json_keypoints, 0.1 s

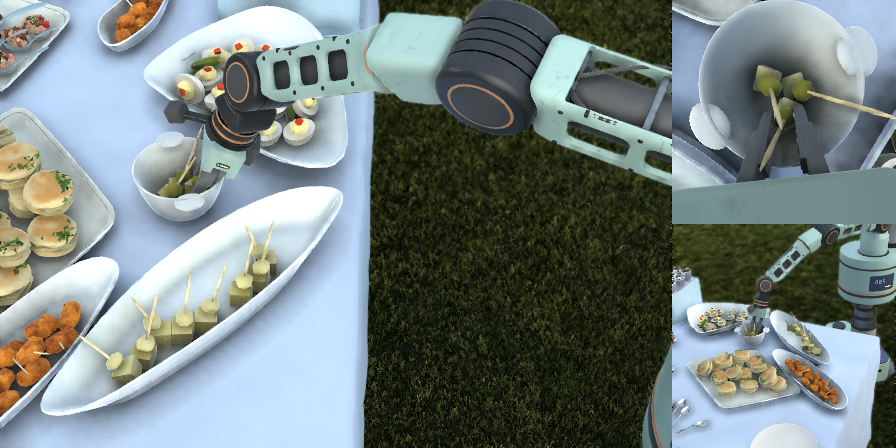R 356 -757 785, 28 -33 -90, -59 -80 11, 20. Camera 913 253 1866, -44 -55 -71, -79 61 2
{"arm": {"points": [321.9, -717.4, 893.2, 367.6, -741.3, 783.0, 343.9, -773.4, 787.5]}}

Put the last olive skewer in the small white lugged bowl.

{"arm": {"points": [324.3, -717.4, 886.9, 372.0, -738.2, 776.2, 344.1, -775.9, 781.3]}}
